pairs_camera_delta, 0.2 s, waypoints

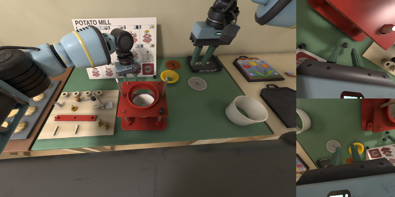R 190 -139 372, 0 55 83, -100 6 -4, 31. L -88 -85 532, 6 66 75, -92 34 -22, 36. Base. Head -4 56. Camera 453, 0 -55 -83

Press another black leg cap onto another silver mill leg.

R: position x=+0 y=+0 z=+0 | L: position x=+2 y=+18 z=+23 rotation rx=+0.1 ry=-0.2 rz=-0.4 | head pan=+0.0 tilt=-0.1
